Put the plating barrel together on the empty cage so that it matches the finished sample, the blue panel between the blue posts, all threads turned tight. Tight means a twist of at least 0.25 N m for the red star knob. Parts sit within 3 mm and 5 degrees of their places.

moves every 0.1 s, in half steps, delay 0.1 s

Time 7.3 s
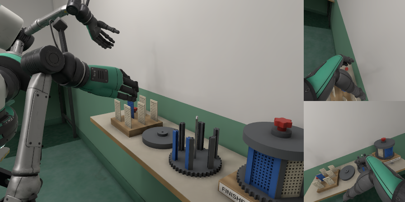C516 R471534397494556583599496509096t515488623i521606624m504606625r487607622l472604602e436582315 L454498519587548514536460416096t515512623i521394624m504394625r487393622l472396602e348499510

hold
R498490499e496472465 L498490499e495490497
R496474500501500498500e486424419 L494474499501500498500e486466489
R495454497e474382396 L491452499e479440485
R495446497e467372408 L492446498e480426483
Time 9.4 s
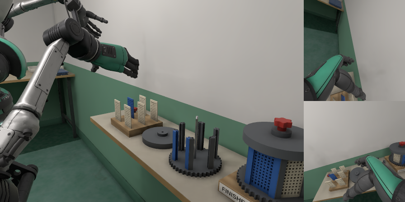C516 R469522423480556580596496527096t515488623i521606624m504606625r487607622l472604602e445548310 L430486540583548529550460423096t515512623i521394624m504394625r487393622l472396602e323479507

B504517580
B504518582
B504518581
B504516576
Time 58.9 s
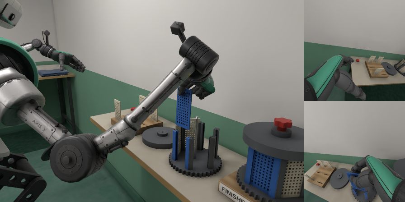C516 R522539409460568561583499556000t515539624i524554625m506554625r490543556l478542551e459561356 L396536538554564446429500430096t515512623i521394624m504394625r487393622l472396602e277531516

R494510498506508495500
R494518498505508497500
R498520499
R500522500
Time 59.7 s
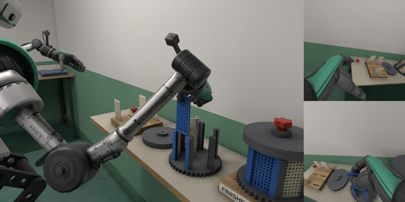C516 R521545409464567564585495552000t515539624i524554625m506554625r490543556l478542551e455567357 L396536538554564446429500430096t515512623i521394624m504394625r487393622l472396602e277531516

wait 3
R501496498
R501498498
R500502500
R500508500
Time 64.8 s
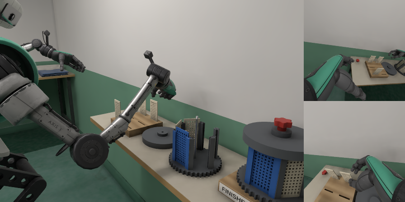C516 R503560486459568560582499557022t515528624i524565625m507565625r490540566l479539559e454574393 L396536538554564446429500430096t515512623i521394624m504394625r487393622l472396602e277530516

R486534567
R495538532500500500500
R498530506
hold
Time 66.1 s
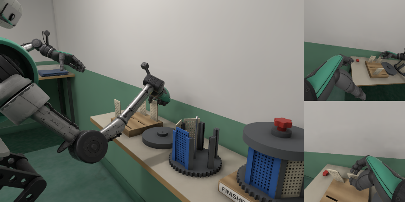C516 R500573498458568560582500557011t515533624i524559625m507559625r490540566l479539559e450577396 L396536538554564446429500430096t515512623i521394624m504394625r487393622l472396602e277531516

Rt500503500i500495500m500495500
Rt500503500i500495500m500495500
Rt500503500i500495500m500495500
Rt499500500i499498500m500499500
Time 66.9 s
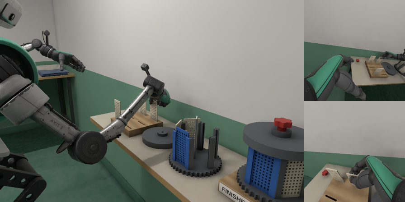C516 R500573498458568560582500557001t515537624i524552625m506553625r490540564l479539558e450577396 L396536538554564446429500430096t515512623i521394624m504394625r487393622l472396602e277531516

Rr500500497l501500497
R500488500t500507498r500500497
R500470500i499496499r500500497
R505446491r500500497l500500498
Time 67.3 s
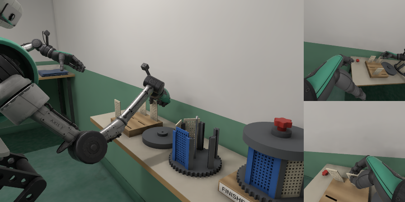C516 R500571498458568560582500557000t515537624i524552625m506552625r490540560l480539554e451576396 L396536538554564446429500430096t515512623i521394624m504394625r487393622l472396602e277531516

R516430473
R532426447
R549440420t501508498r499501498l500501499
R559452405
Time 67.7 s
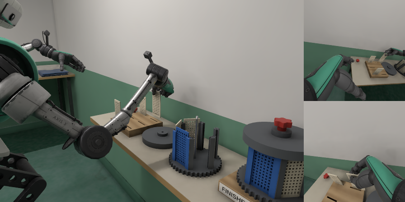C516 R507557486459568560582500557000t515537624i524552625m506552625r490540558l479540552e456571394 L396536538554564446429500430096t515512623i521394624m504394625r487393622l472396602e277530516

R563456400
R563456400r500501499l500501499
R562456402
R562456402
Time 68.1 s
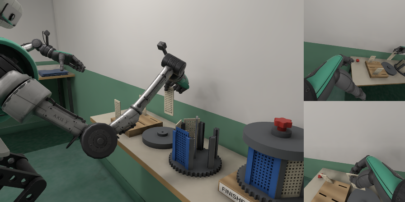C516 R521548467458568560582500557000t515537624i524552625m506552625r490541557l478541551e462565386 L396536538554564446429500430096t515512623i521394624m504394625r487393622l472396602e277531516

R560456401r500502499l500501499
R561456399
R561456399
R563456400
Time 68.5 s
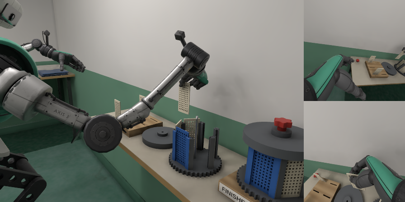C516 R532540450458568560582500557000t515537624i524552625m506552625r490543556l478542551e468556380 L396536538554564446429500430096t515512623i521394624m504394625r487393622l472396602e277531516

R562456402
R559466407
R552486415
R540510437
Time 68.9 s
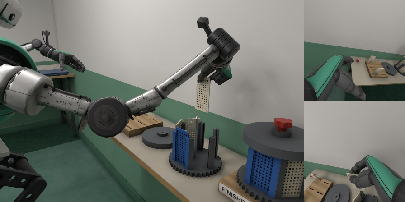C516 R545534431458568560582500557000t515537624i524552625m506552625r490543556l478542551e473543376 L396536538554564446429500430096t515512623i521394624m504394625r487393622l472396602e277531516

R523528465
R507530490
R500518500
hold
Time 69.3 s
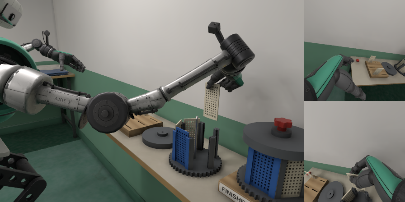C516 R548539427458568560582500557000t515537624i524552625m506552625r490543556l478542551e473543375 L396536538554564446429500430096t515512623i521394624m504394625r487393622l472396602e277531516

hold
hold
R498508499500504500500
R498518499500508500500
R498524499
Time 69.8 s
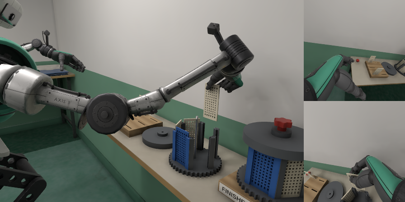C516 R547541427460568561584500555000t515537624i524552625m506552625r490543556l478542551e472545374 L396536538554564446429500430096t515512623i521394624m504394625r487393622l472396602e277530516

R499524498
R498516499502500501500
hold
hold
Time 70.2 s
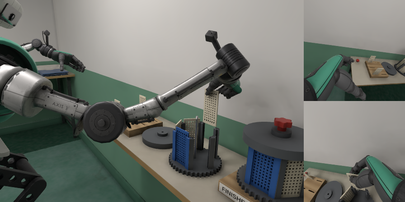C516 R547544427460568562584500554000t515537624i524552625m506552625r490543556l478542551e471548373 L396536538554564446429500430096t515512623i521394624m504394625r487393622l472396602e277530516

hold
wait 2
R501498498
R501498498500502500500
R500500500
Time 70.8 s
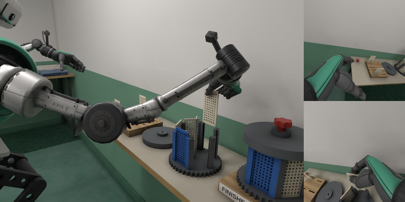C516 R547544427461568562584499554000t515537624i524552625m506552625r490543556l478542551e471548373 L396536538554564446429500430096t515512623i521394624m504394625r487393622l472396602e277530516

R500504500
R500506500
R500510500
R500510500
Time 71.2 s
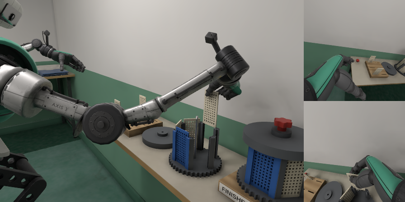C516 R547546427461568562585500553000t515537624i524552625m506552625r490543556l478542551e471549373 L396536538554564446429500430096t515512623i521394624m504394625r487393622l472396602e277531516

R500508500
hold
R498502499
hold
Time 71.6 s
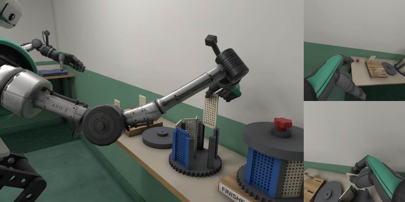C516 R547547427461568562585500553000t515537624i524552625m506552625r490543556l478542551e471549373 L396536538554564446429500430096t515512623i521394624m504394625r487393622l472396602e277531516

hold
hold
R500516500
R502536501498498499500
R502554501
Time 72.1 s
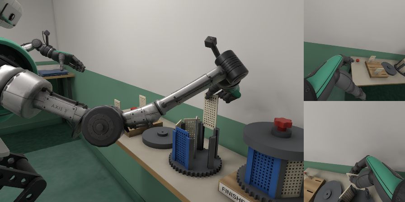C516 R547550427461568562584500554000t515537624i524552625m506552625r490543556l478542551e470551373 L396536538554564446429500430096t515512623i521394624m504394625r487393622l472396602e277531516

R501562498
R500568500
R500570500
R500560500
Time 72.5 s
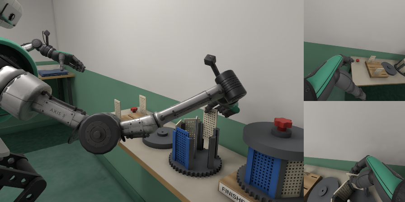C516 R548563427461568562584500554000t515537624i524552625m506552625r490543556l478542551e468556373 L396536538554564446429500430096t515512623i521394624m504394625r487393622l472396602e277531516

R500548500
R500534500
R500524500
R500512500
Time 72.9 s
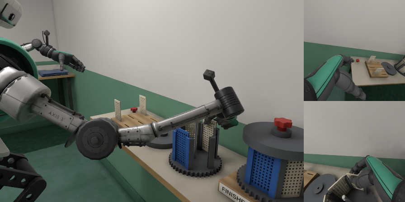C516 R547571427460568562584500554000t515537624i524552625m506552625r490543556l478542551e466558373 L396536538554564446429500430096t515512623i521394624m504394625r487393622l472396602e277531516

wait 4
Rt500506498i499497499m500498499
R500496500t500502500i500499500m500499500
Rt500499500i500501500m500501500
R500492500t500499500i500501500m500501500
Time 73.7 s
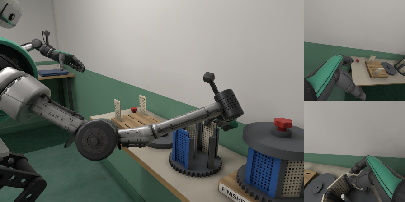C516 R547571427461568562584500554001t515536624i524552626m507553625r490543556l478542551e466558373 L396536538554564446429500430096t515512623i521394624m504394625r487393622l472396602e277530516

R498478499t500498500i500502500m500502500
R494462505t500498500i500503500m500503500
R473450521t500495500i500507500m500507500r500499501l500499501
R447450545t500492500i500511500m500510500r500499502l501497503
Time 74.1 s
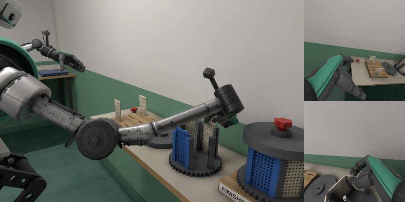C516 R547566427461568562584500554006t515534625i524555626m507555625r490543556l478542551e466558372 L396536538554564446429500430096t515512623i521394624m504394625r487393622l472396602e277530516

R420468566t500495500r500498506l500499504
R406490579502498501500m500505500r500499504l500499503
R400506583l501499505
R400506585r500498503l501499504
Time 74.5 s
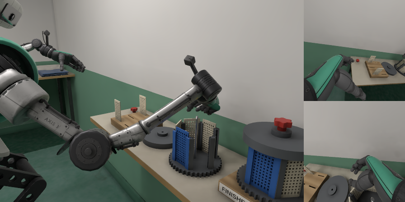C516 R530561440461568562584499554022t515528624i524565626m507565625r490541561l478540555e458569372 L396536538554564446429500430096t515512623i521394624m504394625r487393622l472396602e277530516

R400506585r500498503l501500504
R398506585500498500500r500499503l500500502
R398506585r500500502
R400504585499496502500
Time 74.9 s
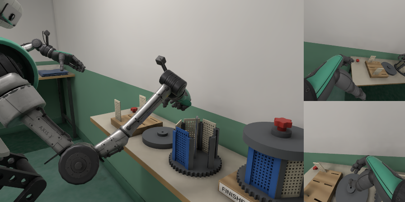C516 R510562456461569561584499554022t515528624i524565626m507565625r490539564l479539559e450578374 L396536538554564446429500430096t515512623i521394624m504394625r487393622l472396602e277530516

R400504585r500501501e468528530
R400504583r500501501e467526534
R400506583e469524535
R400504583500498500500
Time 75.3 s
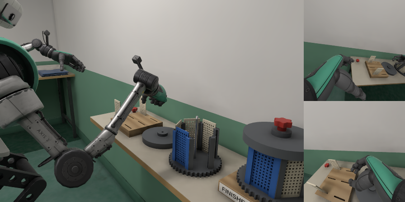C516 R489563473459568561583500556022t515528624i524565626m507565625r490540566l479539559e443583380 L396536538554564446429500430096t515512623i521394624m504394625r487393622l472396602e277530516

R400504583
R400504583
R403504580
R411506574500498500500
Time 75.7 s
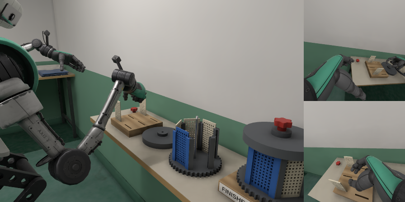C516 R469564489459569560583500556022t515528624i524565626m507565625r490540566l479539559e438586388 L396536538554564446429500430096t515512623i521394624m504394625r487393622l472396602e277530516

R436512554
R464518531
R486514513
hold
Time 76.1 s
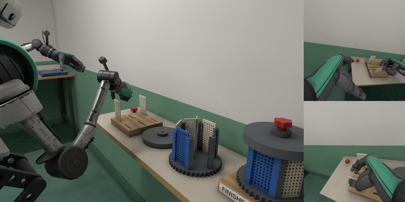C516 R457567498459569560582500557022t515528624i524565626m507565625r490540566l479539559e435587392 L396536538554564446429500430096t515512623i521394624m504394625r487393622l472396602e277530516

hold
R501500498
hold
R501508498t500506500i500494500m500495500
R500520500
R500528500i500494500m500495500
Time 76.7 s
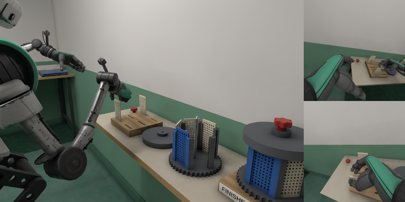C516 R457568498458569560582500557017t515531625i524562626m507563625r490540566l479539559e434588391 L396536538554564446429500430096t515512623i521394624m504394625r487393622l472396602e277530516

R500528500t500505500i500494500m500495500
R500520500t500505500i500494500m500495500
R500510500t500505500i500493500m500495500
Rt500505500i499494500m500495500
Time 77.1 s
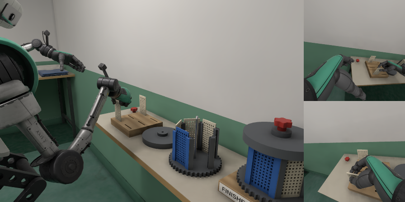C516 R457573499458568560582500557004t515537625i524555626m507556625r490540566l479539559e432589389 L396536538554564446429500430096t515512623i521394624m504394625r487393622l472396602e277530516

Rt500501500i499497499m500495500
Rt500505498i499496498m499499499
Rt501511496i499496498m499498498r500500497l501501498
hold
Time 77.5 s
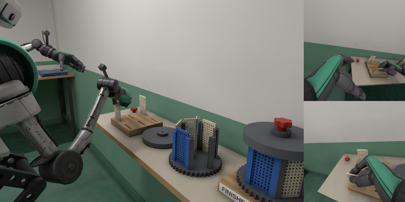C516 R457573499458568560582500557000t515536625i524551626m506553625r490540565l479539559e432589389 L396536538554564446429500430096t515512623i521394624m504394625r487393622l472396602e277530516

Ri499498499r500500497l501501497
Rt501510497r500500497
Rl500500498
Rr500500497l500500498
R500498500
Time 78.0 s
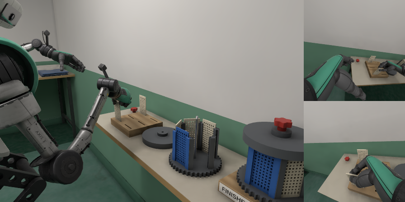C516 R457573499458568560582500557000t515537625i523551626m506553625r491540560l479540555e432589389 L396536538554564446429500430096t515512623i521394624m504394625r487393622l472396602e277530516

R500480500i500498499r500500497l500501498
R503458497
R515436484502506499500r499501498l500501498
R534430464500512500500
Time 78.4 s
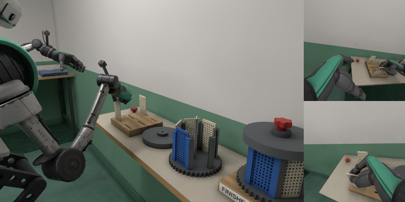C516 R458566498459568561583500556000t515537625i524551626m506553625r490540558l479541553e435588392 L396536538554564446429500430096t515512623i521394624m504394625r487393622l472396602e277530516

R555438441500518500500
R573450423500524500500i500500499m500497498r500501499l500501499
R582462414500528500500
R582464414500528500500
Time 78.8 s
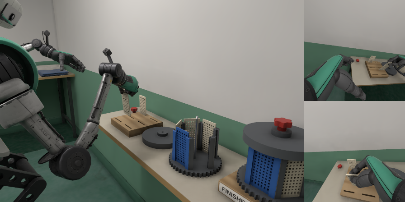C516 R474555482471568567592500540000t514537625i524550626m506554624r490542557l478542551e440585389 L396536538554564446429500430096t515512623i521394624m504394625r487393622l472396602e277530516

R582464414500528500500r500502499
R584462414500528500500
R584462414500528500500
R581462416500528500500
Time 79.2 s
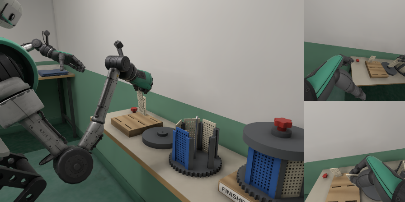C516 R490548468483568571597500524000t514537625i524550626m506554624r490543556l478542551e444583384 L396536538554564446429500430096t515512623i521394624m504394625r487393622l472396602e277531515

R581464416500530500500
R584462414500530500500
R584462414498530499500
R581462416498528499500
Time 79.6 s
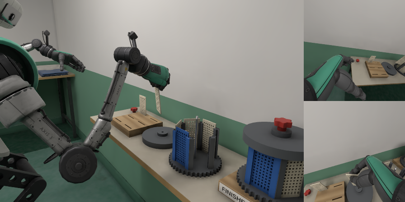C516 R507541451497568573600500504000t514537625i524550626m506554624r490543556l478542551e450578380 L396536538554564446429500430096t515512623i521394624m504394625r487393622l472396602e277531516

R581462416500528500500
R581464416500528500500
R581462416500530500500
R581462416500530500500
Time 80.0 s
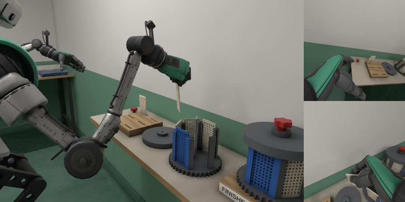C516 R527532433513568572598500482000t514537625i524550626m506554624r490543556l478542551e456572377 L396536538554564446429500430096t515512623i521394624m504394625r487393622l472396602e277531516

R581462416501530498500t502511497
R581466417501528498500
R577482423500528500500
R568504432498524499500
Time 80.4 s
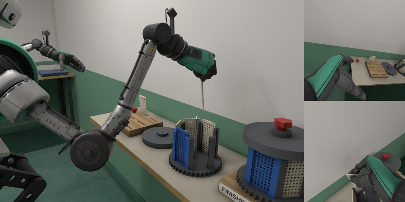C516 R542527419525568569594500466000t514538625i524551626m506554625r490543556l478542551e462565374 L396536538554564446429500430096t515512623i521394624m504394625r487393622l472396602e277530516

R550532452498518499500
R529552471501512498500
R512556489
R503546497
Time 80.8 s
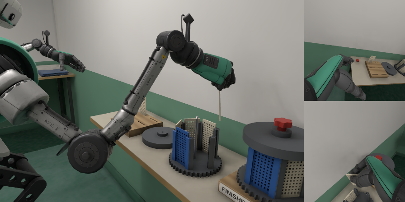C516 R550536412531568567591500458000t514538625i524551626m506554625r490543556l478542551e459568372 L396536538554564446429500430096t515512623i521394624m504394625r487393622l472396602e277531516

R500526500
hold
hold
Rt503511496i500500499
hold
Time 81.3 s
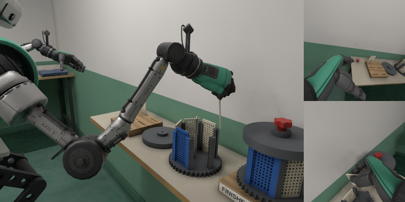C516 R550539412531568567591500458000t514538625i524551626m506554625r490543556l478542551e458570372 L396536538554564446429500430096t515512623i521394624m504394625r487393622l472396602e277530516

R498500499499504504500
R497502497502512509500
R497506497503520511500
R496510499504522514500
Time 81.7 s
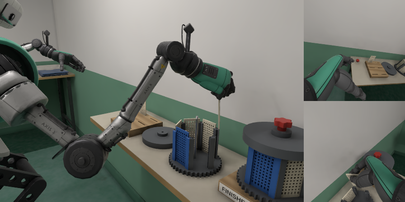C516 R550539411532569565588503453000t515538624i524551626m506554625r490543556l478542551e458570373 L396536538554564446429500430096t515512623i521394624m504394625r487393622l472396602e277530516

R496516499503518511500
R499522498502510507500
R501522498
R501510498
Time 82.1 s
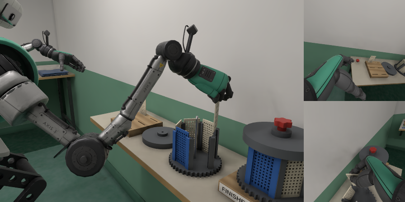C516 R549543411534570563582510444000t515538624i524551626m506554625r490543556l478542551e457571374 L396536538554564446429500430096t515512623i521394624m504394625r487393622l472396602e277530516

hold
hold
hold
hold
R499500502499500498500
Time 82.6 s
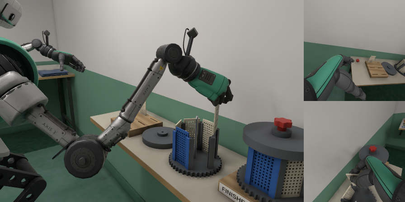C516 R549544411534570563582510444000t515538624i524551626m506554625r490543556l478542551e457571374 L396536538554564446429500430096t515512623i521394624m504394625r487393622l472396602e277530516

R499502502
R499504502499500498500
R500506500
R500508500
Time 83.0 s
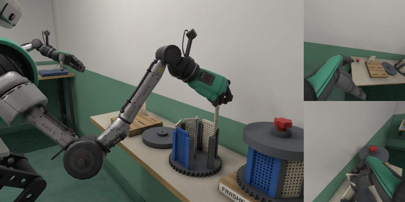C516 R549545411536570562582508444000t515538624i524551626m506554625r490543556l478542551e456572374 L396536538554564446429500430096t515512623i521394624m504394625r487393622l472396602e277530516

R501508498
R500508500
R498508499
R498504499
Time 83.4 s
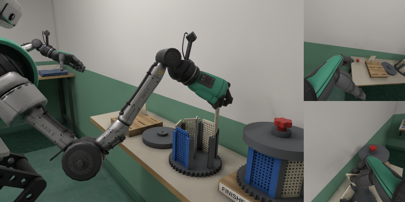C516 R549547411536570562582508444000t515538624i524551626m506554625r490543556l478542551e455573374 L396536538554564446429500430096t515512623i521394624m504394625r487393622l472396602e277530516

hold
hold
hold
R501516498
R502536499
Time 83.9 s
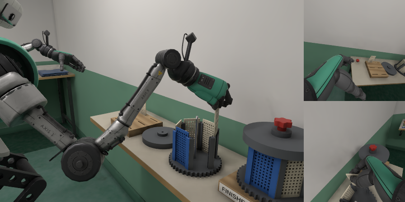C516 R549548411536570562582508444000t515538624i524551626m506554625r490543556l478542551e455573374 L396536538554564446429500430096t515512623i521394624m504394625r487393622l472396602e277530516

R502556499e471524492
R500564500502500501500e467528490
R500568500
R500568500
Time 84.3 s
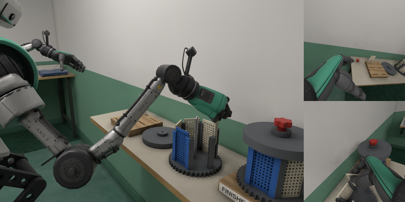C516 R549560411535569563583509444000t515538624i524551626m506554625r490543556l478542551e449578372 L396536538554564446429500430096t515512623i521394624m504394625r487393622l472396602e277531516

R500558500
R498546499
R500534500
R500524500
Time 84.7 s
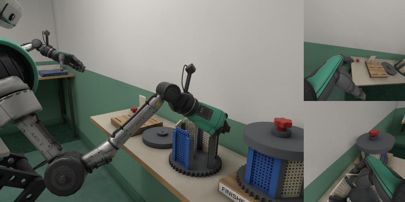C516 R549570411535569563583509444000t515538624i524551626m506554624r490543556l478542551e444582372 L396536538554564446429500430096t515512623i521394624m504394625r487393622l472396602e277531516

R500514500
hold
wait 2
R500498500t502505498m500498499
R500496500t500499500m500499500
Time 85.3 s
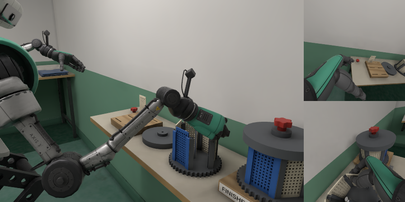C516 R549572411535569563582509444000t515537624i524551626m506554624r490543556l478542551e443583372 L396536538554564446429500430096t515512623i521394624m504394625r487393622l472396602e277531516

Ri500501500m500501500
R500492500t500499500i500503501m500502500
R500478500t500499500i501506502m500503500
R498460501t501498500i501508502m500504500
